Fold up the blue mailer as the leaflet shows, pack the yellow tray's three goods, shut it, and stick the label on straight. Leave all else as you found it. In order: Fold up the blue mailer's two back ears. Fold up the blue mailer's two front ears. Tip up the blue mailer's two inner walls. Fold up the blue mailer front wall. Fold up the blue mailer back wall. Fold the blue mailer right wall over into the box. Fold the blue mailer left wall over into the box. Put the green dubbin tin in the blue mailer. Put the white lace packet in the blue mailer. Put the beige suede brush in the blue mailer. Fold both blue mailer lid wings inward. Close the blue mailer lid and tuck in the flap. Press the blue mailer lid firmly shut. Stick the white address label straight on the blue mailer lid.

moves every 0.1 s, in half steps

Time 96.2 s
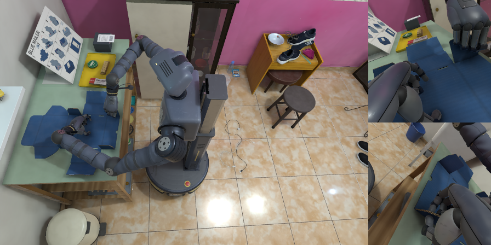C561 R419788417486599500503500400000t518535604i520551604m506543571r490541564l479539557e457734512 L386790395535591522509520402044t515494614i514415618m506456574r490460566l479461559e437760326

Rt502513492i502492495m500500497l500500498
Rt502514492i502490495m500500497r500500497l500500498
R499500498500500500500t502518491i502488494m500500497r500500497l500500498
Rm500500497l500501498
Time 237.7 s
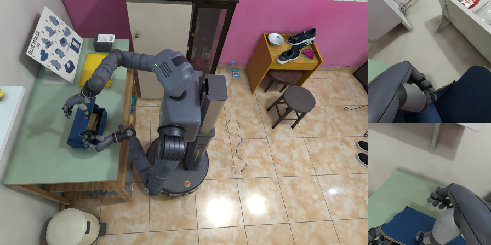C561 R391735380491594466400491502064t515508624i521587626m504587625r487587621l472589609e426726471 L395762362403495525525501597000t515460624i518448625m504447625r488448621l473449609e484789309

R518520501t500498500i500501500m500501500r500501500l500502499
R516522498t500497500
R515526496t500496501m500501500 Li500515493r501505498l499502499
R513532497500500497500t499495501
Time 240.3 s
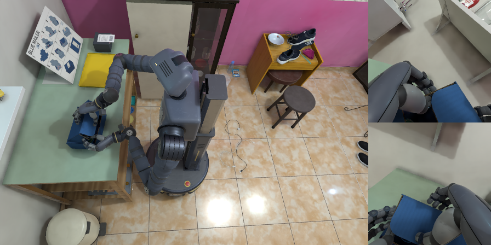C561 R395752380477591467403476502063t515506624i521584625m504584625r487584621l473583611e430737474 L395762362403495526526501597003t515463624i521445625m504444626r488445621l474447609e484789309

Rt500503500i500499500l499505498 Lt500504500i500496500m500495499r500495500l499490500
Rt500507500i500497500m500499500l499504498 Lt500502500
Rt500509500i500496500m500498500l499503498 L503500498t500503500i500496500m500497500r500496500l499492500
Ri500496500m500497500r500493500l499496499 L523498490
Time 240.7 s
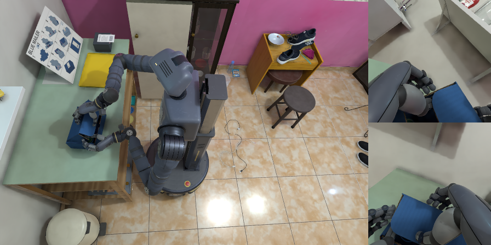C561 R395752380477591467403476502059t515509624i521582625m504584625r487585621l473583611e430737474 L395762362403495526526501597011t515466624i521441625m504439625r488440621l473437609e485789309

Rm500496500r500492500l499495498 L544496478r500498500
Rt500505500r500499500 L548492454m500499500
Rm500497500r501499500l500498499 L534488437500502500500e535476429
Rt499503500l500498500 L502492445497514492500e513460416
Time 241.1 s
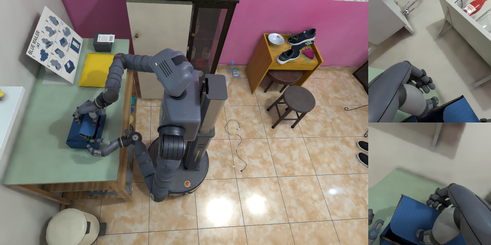C561 R395752380477591467403476502054t516511624i521579625m504582626r487583622l472578609e430737474 L404760353404495526526501596015t515468624i521438625m504438625r488438621l472435609e493787299

Rt499502500r500499500 L470498465495526484500t500501500i500499500r500501500l501501500e493450417
L449504481493536478500t500496500i500501500m500501500e483446424
L441508493492542473500t500498500i500502500m500502500r500502500l500502500e486450437
Rt499502500 L439508497490542472500t500495499e486454450
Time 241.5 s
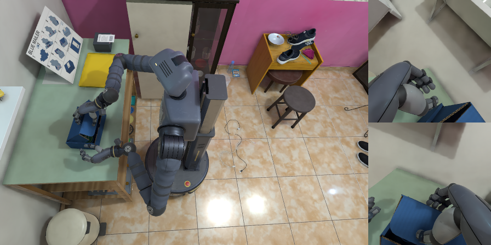C561 R395752380477591467403476502055t516511625i521579625m504581626r487582622l472577609e430737474 L395762349414511550550499587012t515466624i521439625m504439625r488439621l473437609e490776283

L439508500489544473500t500500501m500502500l500502500e472444448
L434510501487546474500t500498500m500501500e451426444
Rt500502500 L428510503486546473500t501493498i500503499m500502499r500501500e435414450
Ri500501500 L423510505482546471500t500499499i500499500m500501500e423408464
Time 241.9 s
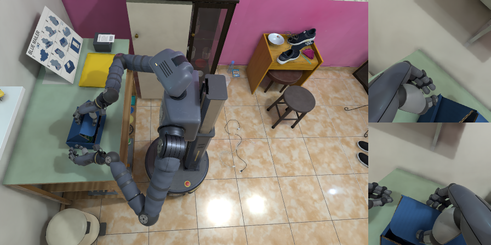C561 R395752380477591467403476502055t515510625i521579625m504581626r487582622l472577609e430737474 L384764350435529570572495569009t515464624i521440625m504440625r488440621l473438609e481761272

Rt500502500 L419510508478546472500t500496499i500502500m500502500r500502500l500501500e417408479
L423508510480544475500t499504501i500498501m500499500
L428508509481542476500t500496499i500502499m500501499
L429510510480540478500t499502501i500502500m500501500l500501500
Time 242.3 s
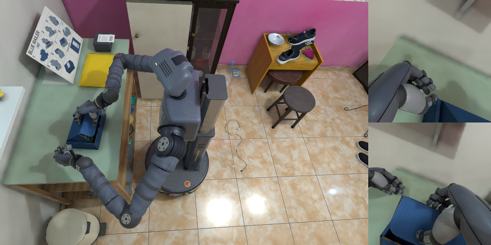C561 R395752380477591467403476502055t515510625i521580625m504581626r487582622l472577609e430736474 L367768353473551582591485539006t515462623i521441625m504442625r488442621l473439609e463744270

L427508511481540479500t500498500i500502500m500501500
L433506512482536481500t501492497i500505499m500502499
L462502510489524489500t500502501i500501501m500501501
Lt500498500i500501500m500501500
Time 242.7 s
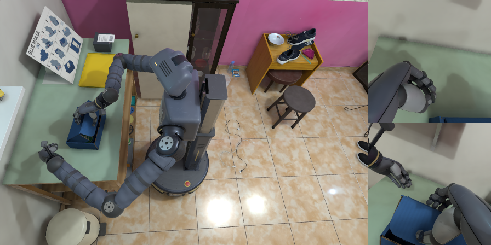C561 R395752380477591467403476502056t516510625i521580625m504581626r487582622l472577609e430736474 L355769355501562578595476518000t516457622i521445625m504443624r488442621l473440609e448736279

L500500500t501493498i500504499m500502500
Lt500504501i500499500m500499500
Lm500499501
L501504507499502498500
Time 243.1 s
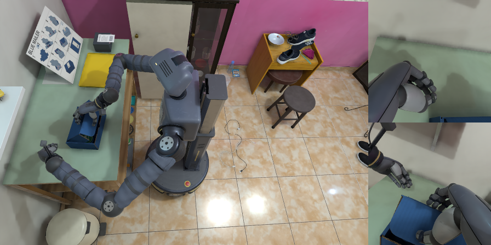C561 R395752380477591467403476501055t516510625i521580625m504581626r487582622l472577609e430736474 L355769355501563578595476518002t515461624i521444625m504443625r488442621l473440609e448736279

L503516536497510492500
L504528566494520487500
Rt500502500 L505534580493526485500
L506534579492524486500
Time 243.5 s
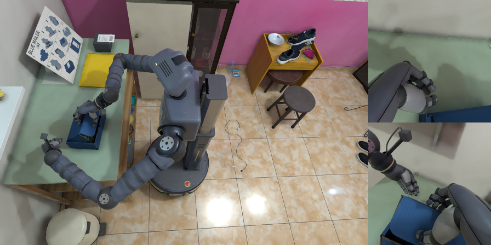C561 R395752380477591467403476502055t516510625i521580625m504581626r487582622l472577609e430736474 L357775366516565575595469506005t515463624i521443625m504443626r488442621l473440609e441738289

L508528565493520488500
L510520545495514491500
L513512526
L514506512e501496494
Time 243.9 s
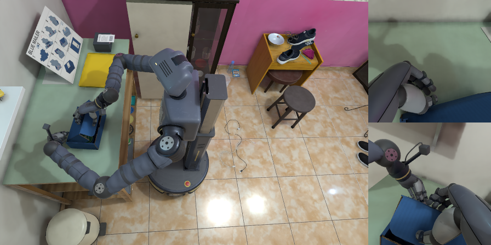C561 R395752380477591467403476501056t516510625i521580625m504581626r487582622l472577609e430736474 L360779377528566570593463497005t515463624i521443625m504443626r488442621l473440609e436739297

L510502503500500500500
hold
hold
R496510501504502492500
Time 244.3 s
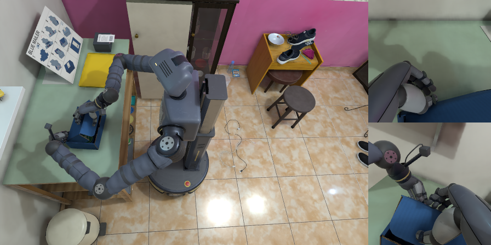C561 R395752380477591467403476502056t516510625i521580625m504580626r487582622l472577609e430737474 L361780377528566570593463497005t515463624i521443625m504443626r488442621l473440609e436738296

R492518499509502483500t499502500i500501500m500501500r500501500l500502500
R490522497511502479500t499501500i500503500m500503500r500502500l501504500
R492522499511504481500t499503500i500502500m500501500r500501500l500506500
R496518501513504494500t500503500i500499500m500499500l500504500
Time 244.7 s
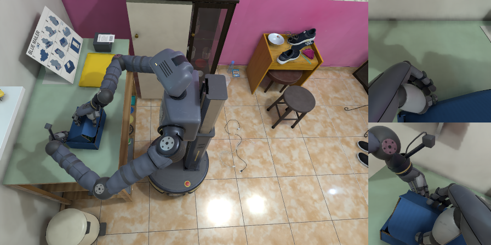C561 R394755380488595473401488502062t515506624i521582625m504584625r487584622l473580609e428735470 L361779377528566570593463497004t515462624i521443625m504443626r488442621l473440609e436738296

R500514500516502510500t500510500i500495500m500496500l500497500e492486483 Lt499502500
R503512500516502518500l500496500 Lt499502501
R503510500515504519500r500499500
R502514503512502521500
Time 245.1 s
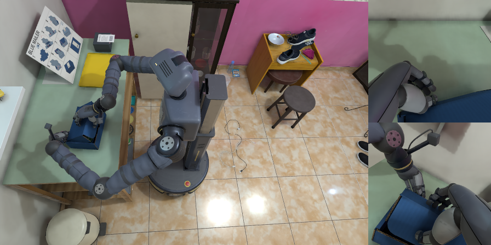C561 R394758380478596485402478502057t517509625i521579625m504582626r487583622l473578609e426733467 L361779377528566570593463497005t515463625i521443625m504443626r488442621l473440609e436738296

R502516503505500526500t498506500i499497500
R507522505501500527500m500498499r500499500
R511526504501502527500 Lt499502500
R511526501501500524500
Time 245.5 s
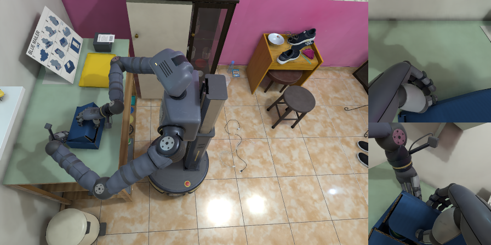C561 R395761381460591487409460502053t517511625i521578626m504580625r487582622l473578609e427736467 L361779377528566570593462497005t515463625i521443625m504443626r488442621l473440609e436738296

R513526500500500523500r500499500e503512498
R511528501501500520500t498506499i500495499m500497500l500497500
R510526500501500517500t498506499
R506518501r500499500l500497500
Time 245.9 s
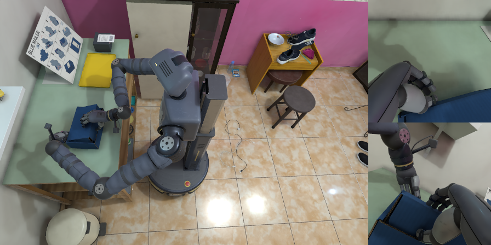C561 R397766381447584487416446502051t516512624i521578625m504580625r487582622l473576609e428739466 L361780377529566570593462497005t515463624i521443625m504443626r488442621l473440609e436738296

Rt498506500m500497500
hold
Rr500499500 Lt499502500
R500502500500500497500t499505500i500497500m500498500
R501500502502500486500t500501500i500499500m500499500
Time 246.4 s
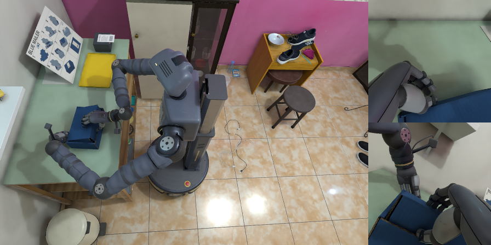C561 R397766381446583488416446502051t516512625i521577625m504580625r487580622l473575609e428740466 L361780377529566570593462497005t515463624i521443625m504443626r488442621l473440609e436738296

R504496502503502472500t500499500i500501500m500501500r500501500l500501500
R505496503504502463500t500498500i500501500m500501500r500502500l500502500
R507496502504502463500t500499500r500501500l500501500e495488497
R507496502503502465500t500498500i500501500m500499500r500502500l500502500
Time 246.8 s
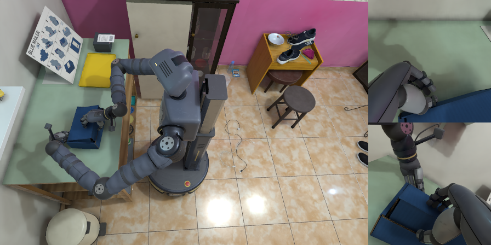C561 R399765381467594491406467502055t515511625i521580625m505583625r487582622l473576609e427738465 L361780377529566570593462497007t514465624i521443625m504443626r488442621l473440609e436738296

R507498502503502465500t500497500i500502500m500501500r500503500l500503500 Lt500499500
R507502499501500466500i500503500r500503500
R507504499501500469500t500497500i500503500m499501500r500503500l500503500 Lt501498500
R506508501499500470500
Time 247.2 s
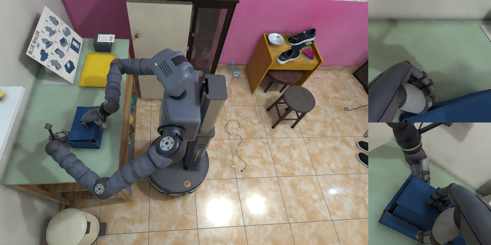C561 R401765382491599492400491502061t515508625i521582625m505587625r487585622l473579609e427737464 L361780377528566570593463497006t515464624i521443625m504443626r488442621l473440609e436738296

R503510500499500473500m499497500
R500512500499500473500r500501500e500500497
R500514500499502473500m500495499e500502497
R500516500499500480500e502506499
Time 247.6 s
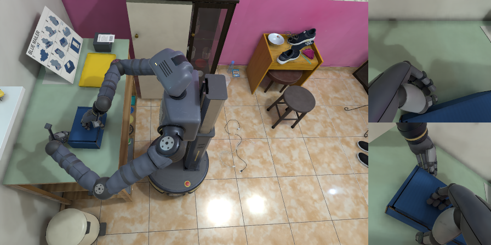C561 R402767381511599491401511502063t515507625i521583625m504587625r487586622l473580609e427738463 L361779377528566570593463498005t515463624i521443625m504443626r488442621l473440609e436738296

R503520500500500487500
R506524501m500495502
R506528501499500493500m500495502
R506528501
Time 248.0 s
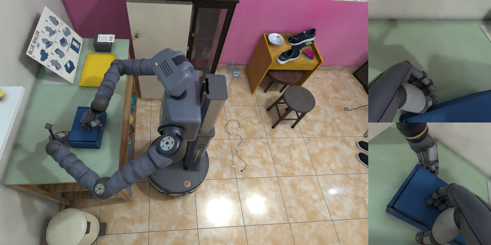C561 R402767381514599491401514502062t515507625i521583625m504587623r487586622l473580609e427738463 L361779377528566570593463497005t515463624i521443625m504443626r488442621l473440609e436738296

Rm500494503
hold
Ri499501500
R507526499i499502500m500495504
R508516501m500495504r500501500
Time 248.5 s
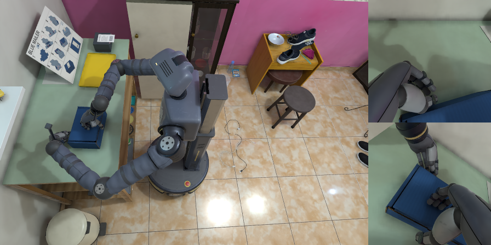C561 R401767382513599491401513502062t515507625i520583625m504586624r487586622l473580609e427738463 L361779377528566570593463497005t515463624i521443625m504443626r488442621l473440609e436738296

R508502501m500495504
R507492499
R504486499i501500500
R502486499
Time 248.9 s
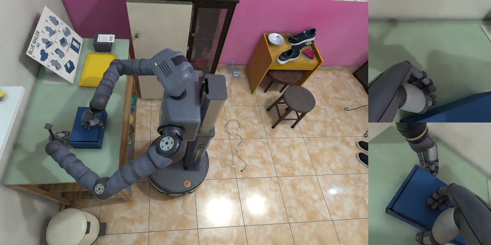C561 R402765382517598491401517502060t515507625i521584625m504581627r487586622l473580609e426737463 L361780377528566570593463497005t515463624i521443625m504443626r488442621l473440609e436738296

Ri501501500m500502499l500507500
Rt500501500i500502500m500504498
Rm500504498
R498498504i500501500r500499500 L499500496501500502500t500504500i500496500m500496500r500496500l500496500
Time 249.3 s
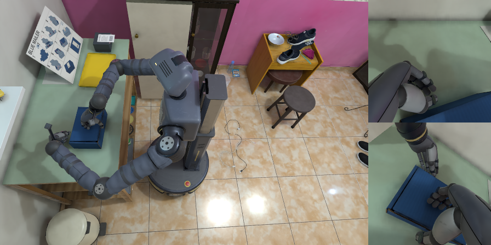C561 R402764381517598491402517502062t515508625i521585625m504585625r487586622l473587609e426737462 L361779377528566570593463497005t515463624i521443625m504443626r488442621l473440609e436738296

R496480521496500501500 L498494468505496506500
R492466542488500504500i500499500r500498500l500499500 L496488440509494511500t500504500
R489476567482500506500t500505500i500497500m500498500 L496484424511492514500t500506500i500495500m500495500r500495500l500495500
R485496588477500506500t500503500r500498500l500498500e549518614 L500484426512492516500t500504500i500496500m500497500r500497500l500497500
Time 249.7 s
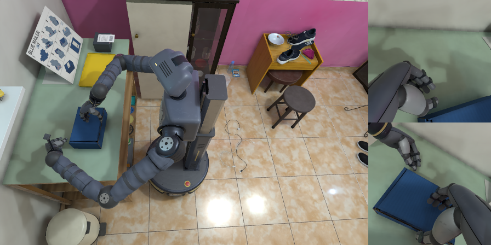C561 R400760392514597481401514500059t515510625i521584625m504584625r487585622l473586609e429737473 L360777364519563575596471500017t515469624i521438625m504437626r488436621l473434609e442740288

R481506599474502505500t500506500i500496500r500498500e567524623 L511488433512494516500t500508500i500492500m500492500r500493500l500493500
R481508602473502508500t500501500i500498500m500498500r500497500l499498500e582522619 L523492439512494516500t500503500i500497500m500497500r500497500l499497500
R483510598473500508500t500504500i500497500r500498500e590516610 L538494445512496518500t500509500i500491500m500491500r500491500l499491500
R484512592473500508500t499500500i500499500m500498500r500498500l500498500e595510598 L554498452513498520500t500503500i500497500m500497500r500497500l500497500
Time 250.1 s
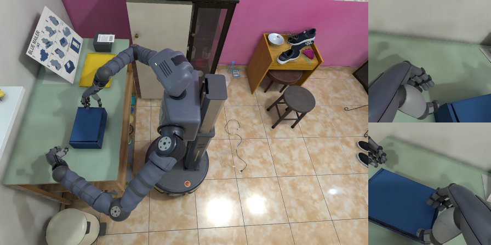C561 R396761413509592462400509499052t516514625i521580625m504582625r487582622l472584609e446741499 L365775352508558581599484501032t515476624i521430625m504430626r488429621l472427609e454742276

R482518580473502508500t500504500i500498500m500499500l500499500e592506580 L562502466512496518500t500509500i500491500m500491500r500491500l500492500
R481528566472504507500t499500500i500500501l500499500 L563506483510496515500t500503500i500498500m500498500r500498500l500498500
R480544546471506505500t500499500i500501500m500499500 L565512502507496512500t500507500i500493500m500493500r500493500l500494500
R480556526469508506500i500501500 L565516518506494511500t500503500i500498500m500498500r500498500l500497500
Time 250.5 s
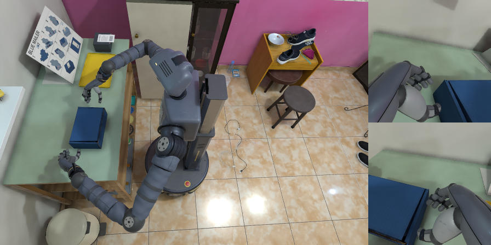C561 R391769425503582443400504501051t515514625i521580626m504581625r487581622l472583609e464743513 L379776349498553585600496505044t515483624i521423625m504423626r488423621l472421609e469743266

R480564511469510509500 L566518529505494509500t500505500i500495500m500495499r500495500l500495500
R482564504471510508500 L564516533506494508500
R490542500481506505500 L540510522
L513502507m500499500
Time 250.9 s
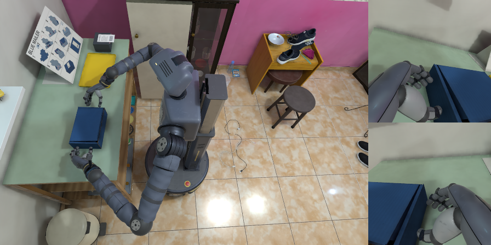C561 R388779425496571429400500506052t515513625i521580625m504581625r487581622l472583609e472750514 L390779355493550586600500508051t515486624i521420625m504420625r488419621l472418609e477744263

hold
hold
hold
hold
R500498484 L499500508
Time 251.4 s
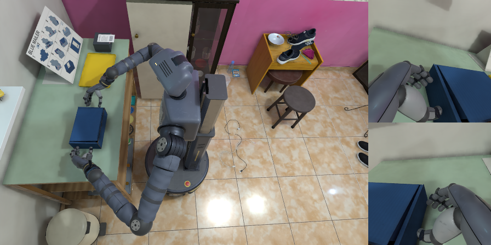C561 R388779425496571430400500506052t515513625i521580625m504581625r487581622l472583609e473750514 L390779355493550586600500508052t515486624i521420625m504420625r488419621l473418609e477744263

R500498472 L498502517
R500498474 L498502517
R500498484 L500500513
R503500490499500498500
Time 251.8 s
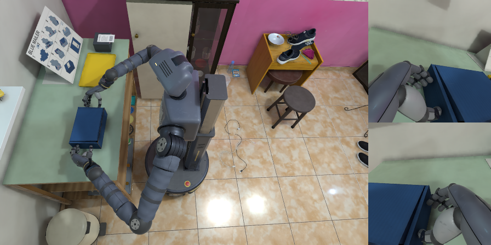C561 R388778421495571430400500506052t512513624i520581625m504581625r487581622l472583609e470752512 L389778357493550586600500508052t513486624i521420625m504420625r488419621l473418609e476746264

L500502510t503500500
R501502492t504500500
Rt505500500i502499500 Lt504500500
R503498490t506500500 Lt505500500
R503480485503500500500 L501502504
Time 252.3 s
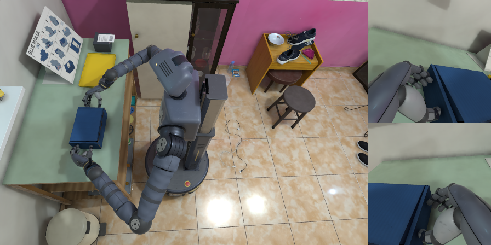C561 R388778421496571430400500507052t512513624i520581625m504581625r487581622l472583609e470752512 L389778357493550586600500508052t513487624i521420625m504420625r488419621l473418609e476746265

R501458476508498501500t507500500 L502502499502500499500t506500501
R501438466514498502500 L502502493503498498500
R502426458518498501500t508500501 L503502490506498498500i501500501
R503420449521498501500e426476462 L503504488508500497500t507500501
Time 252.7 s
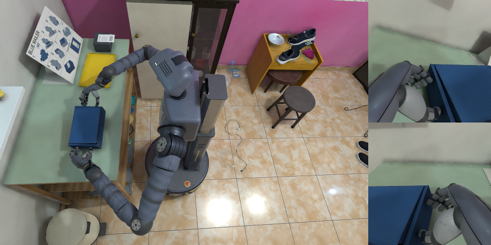C561 R388766417495578438400499506053t512513624i521580625m504581625r487581622l472583609e462750508 L389779354492549587600499509052t512486624i521419625m504420625r488419621l473418609e478744263

R504420441521498501500t509501501i502499501e416472449 L501504489t508501501
R503424436521498501500e412468437 L503502490505502496500
R504430431521496501500t510502500e413462429 L503504490506502495500t509502500
R504438428521498501500i501500500 L501504492508502497500
